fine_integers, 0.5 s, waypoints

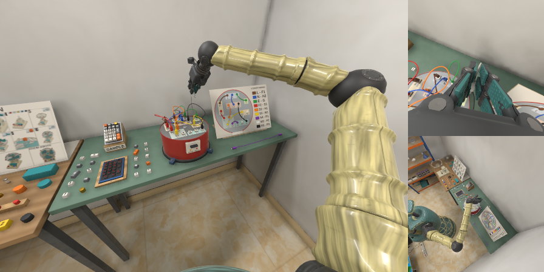R 871 -203 295, 68 15 -72, 21 -98 0, 10. Base. Head -18 34. Camera 134 -28 493, 79 -26 -56, -31 -95 0
87129,-20282,29518,-28245,-3068,-11509,1009,0,0,0,-3134,5930

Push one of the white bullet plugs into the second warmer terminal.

79335,-20274,26079,-23135,-7541,-14049,755,-6,-1,1,-3130,5932
